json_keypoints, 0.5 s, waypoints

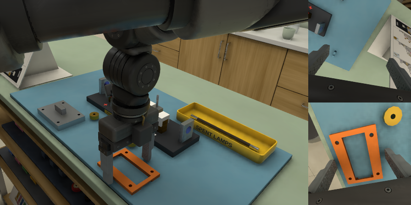R 411 -320 878, 0 0 -100, 97 -26 0, 92. L 626 70 1098, 0 0 -100, 0 100 0, 110. Camera 50 -554 1258, 78 40 -48, 49 -87 7
{"right": {"points": [411.1, -319.9, 998.1, 356.9, -305.2, 878.1, 465.3, -334.4, 878.1]}, "left": {"points": [626.3, 69.5, 1217.7, 626.3, 134.5, 1097.7, 626.3, 4.5, 1097.7]}}

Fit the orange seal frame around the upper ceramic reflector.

{"right": {"points": [410.7, -319.3, 997.1, 367.7, -307.7, 877.0, 453.9, -330.9, 877.1]}, "left": {"points": [626.0, 69.6, 1217.8, 626.2, 134.5, 1097.8, 626.1, 4.5, 1097.9]}}
